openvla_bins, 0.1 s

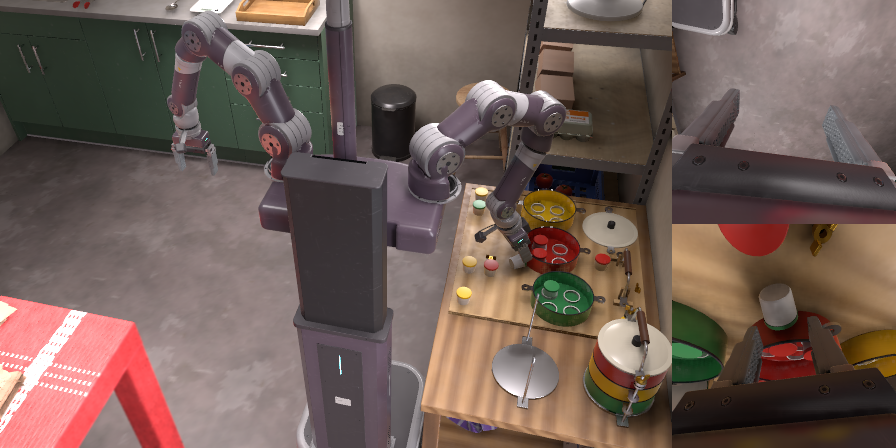R 537 78 1867, 44 58 69, -30 -63 72, 52. L -411 -168 1914, 5 75 66, -96 -14 23, 94. Base. Camera 1396, -5 -74 -67

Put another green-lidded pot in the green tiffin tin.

127 135 132 128 129 129 141 128 128 128 128 128 128 255 128 128 128
